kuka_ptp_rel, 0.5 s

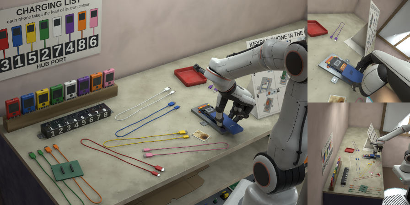R joints 32 -6 136 -61 59 95, 341 -307 51, 6 2 -100, -35 -93 -4, 45, tips 21 35 177, 34 102 178, 9 102 177, -14 61 79, -31 59 72. Torso joints 422. Camera -144 1156 1139, 39 -72 -57, -85 -52 8

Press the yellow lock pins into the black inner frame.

PTP_REL {A1 -0.11, A2 1.38, A3 0.77, A4 -1.06, A5 -1.69, A6 2.96}
GRIP(30.2)
